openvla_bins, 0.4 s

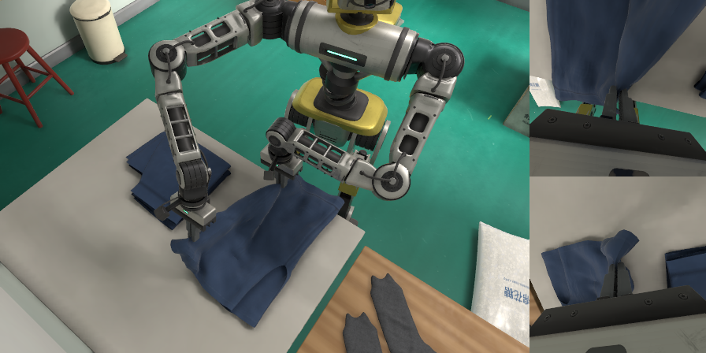R -185 153 1027, -10 76 65, -80 -45 40, 3. L 49 16 1155, 4 60 80, -80 -45 39, 6. Base. Camera 1052, 2 -57 -82

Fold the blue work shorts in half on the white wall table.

155 130 88 116 129 128 0 147 129 99 129 127 129 13 128 128 128
